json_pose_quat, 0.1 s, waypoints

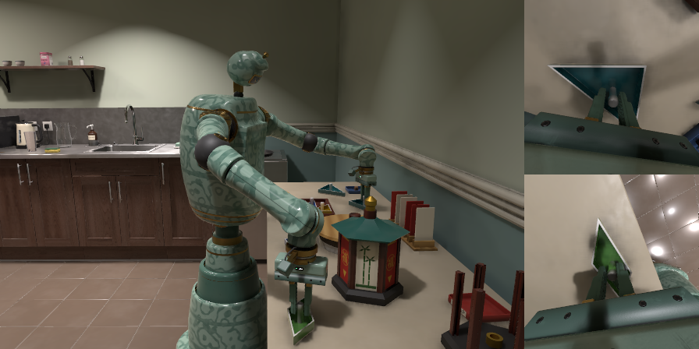R 420 -628 41, 0 0 -100, -100 0 0, 19. L 541 368 39, 0 1 -100, -50 87 1, 22. Base. Camera 554 -1399 509, -27 94 -20, 96 27 -1
{"right": {"position": [0.420, -0.628, 0.041], "rotation": [0.002, 0.708, -0.706, -0.001], "gripper": 0.019}, "left": {"position": [0.541, 0.368, 0.039], "rotation": [0.003, -0.259, 0.966, 0.003], "gripper": 0.022}, "base": [0.000, 0.000, 0.000]}

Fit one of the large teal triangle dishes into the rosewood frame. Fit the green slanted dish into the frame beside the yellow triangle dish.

{"right": {"position": [0.420, -0.628, 0.040], "gripper": 0.000}, "left": {"rotation": [-0.001, -0.258, 0.966, 0.002], "gripper": 0.000}}
